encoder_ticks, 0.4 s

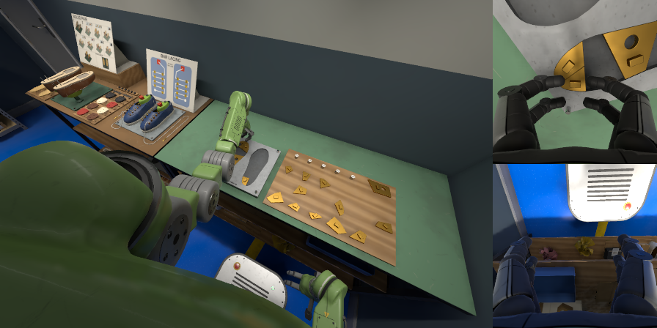R joints -5 -47 12 118 149 100 64, 189 -187 686, 0 0 -100, 0 100 0, 126, tips 18 -74 147, 18 74 147, -18 74 147, -18 -74 147. L joints 14 41 10 53 133 127 95, 641 345 868, 4 3 -100, -90 43 -2, 27, tips 18 22 130, 18 -22 130, -18 -21 130, -18 21 130. Torso joints 698. Base. Head 27 54. Camera 97 34 1535, 52 26 -82, 46 -89 0
1992,1516,2180,3392,3747,3183,2779,126,18,-74,147,18,74,147,-18,74,147,-18,-74,147,2208,2510,2167,2656,3564,3497,3126,27,18,22,130,18,-22,130,-18,-21,130,-18,21,130,698,0,0,2048,2356,2668

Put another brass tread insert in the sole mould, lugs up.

1991,1516,2180,3392,3747,3183,2780,126,18,-74,147,18,74,147,-18,74,147,-18,-74,147,2094,2321,2290,2812,3433,3675,3084,27,18,21,130,18,-22,131,-18,-21,130,-18,20,130,698,0,0,2048,2356,2668
